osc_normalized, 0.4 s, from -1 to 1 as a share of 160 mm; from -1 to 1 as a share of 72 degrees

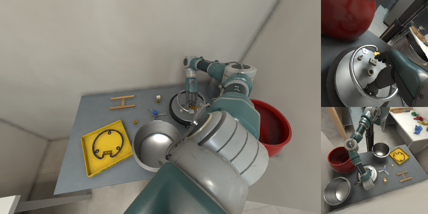R 271 -557 118, -9 4 -99, -70 71 10, 96, tips 16 -7 125, 21 104 125, 4 106 125, -12 107 121, -28 104 103. Base. Head -48 56. Camera 99 -60 732, 37 -41 -83, -74 -67 0

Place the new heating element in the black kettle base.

[0.006, 0.003, -0.055, 0.000, 0.013, -0.006, -1.00, 0.004, 0.012, 0.009, 0.000, 0.000, 0.000, 0.000, 0.000, 0.000, 0.000, 0.000, 0.000, 0.000, 0.000, 0.000, 0.000, 0.000, 0.000, 0.000, 0.000]
